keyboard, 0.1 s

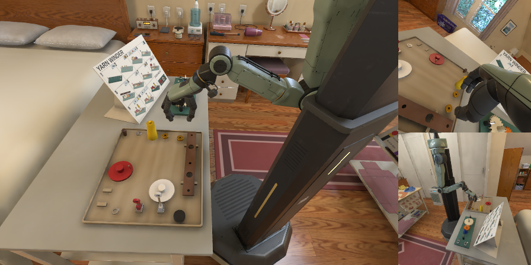R -49 478 566, -1 100 1, -99 -1 10, 50, tips 19 22 149, 31 90 150, 8 91 150, -13 48 80. Base. Camera 630, 4 70 71, 100 -5 0

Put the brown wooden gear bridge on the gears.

> d8 f5 s18 q1 x1
